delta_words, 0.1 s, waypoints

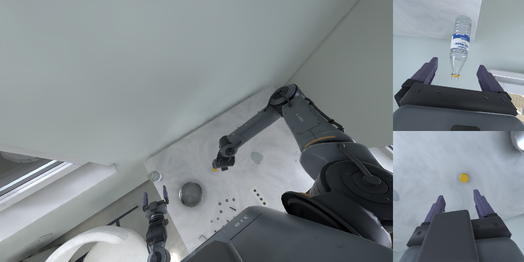R 145 878 116, 1 100 0, -97 1 -25, 70. L -224 820 -37, -28 53 80, -95 -1 -33, 94. Base. Head -33 69. Camera 994, 0 93 36, 100 0 0

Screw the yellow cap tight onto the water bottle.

R left 2 down 6 near 8 ccw 4 L right 11 down 14 away 1 tipaway 4 cw 2 tipleft 1
